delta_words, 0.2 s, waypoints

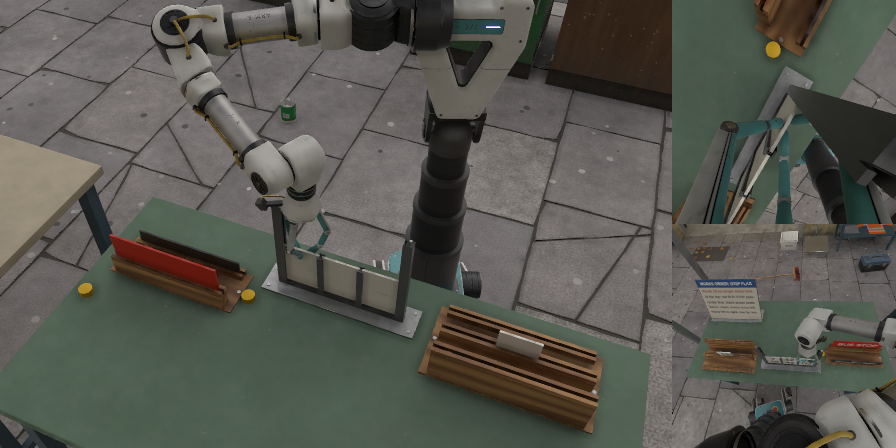R -78 1095 938, -4 100 5, 40 -3 91, 13, tips 0 -7 199, 14 8 199, -13 8 200. Base. Camera 1223, 0 73 68, 100 0 0

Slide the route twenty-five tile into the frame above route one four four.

R right 0 tipaway 0 close 13t500504499i499497500m500497500 B500500500
